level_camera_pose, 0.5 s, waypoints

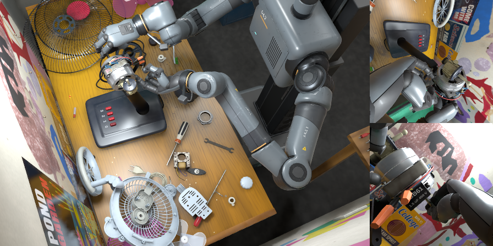R -220 993 639, -63 77 -11, -65 -61 -45, 0, tips 15 43 121, 24 50 124, 6 49 121, -14 43 56. L -96 981 570, -86 -22 47, 27 -96 3, 12, tips 17 -32 107, 26 -77 125, 6 -44 74, -13 -40 67. Base. Camera 1384, 3 93 38, 100 -4 0
R445748410437577489435439455000t500500500i500500500m500500500r500500500 L476745392414478547527404503012t500500500i500500500m500500500r500500500 B500500500

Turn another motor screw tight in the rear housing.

Rt506528485i499482491m500492495r500499500 L474745393414478547527404503012
